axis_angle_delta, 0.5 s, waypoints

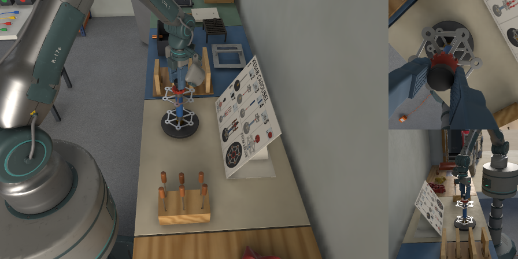R 536 288 241, -1 1 -100, 25 -97 -1, 32. Base. Camera 221 -485 944, 29 59 -75, 90 -43 1

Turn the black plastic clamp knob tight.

position: -1.1 -0.1 0.1; rotation: -0.01 0.01 -1.00 47.0; gripper: 0.0
base: 0.0 0.0 0.0
